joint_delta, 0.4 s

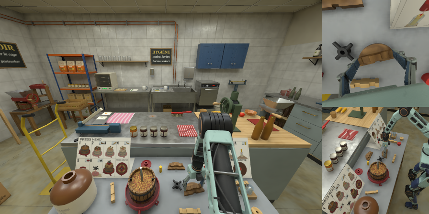R joints 7 50 -4 106 8 25 -28, 493 -87 38, 0 0 -100, 19 -98 0, 111. Torso joints 403. Base. Camera 13 135 817, 93 0 -37, 0 -100 0

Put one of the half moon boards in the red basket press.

R462434487504496562533487
